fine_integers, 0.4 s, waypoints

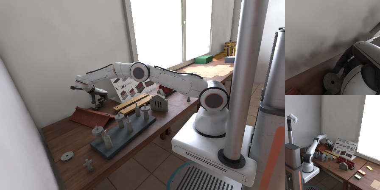R 844 161 803, 8 2 -100, 41 -91 2, 32, tips 22 29 158, 23 103 160, 9 62 106, -14 57 94, -31 55 84. Base. Camera -101 631 1255, 64 -67 -38, -75 -65 -13
84400,16063,80302,30680,6616,1207,3186,2236,2939,15831,2278,10320,16017,894,6191,10551,-1415,5700,9363,-3070,5514,8434,0,0,0

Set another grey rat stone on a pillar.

84434,16019,79697,30670,6599,1179,2451,2340,3467,15427,2378,9820,15617,896,6192,10563,-1430,5737,9293,-3036,5504,8434,-17,15,-1
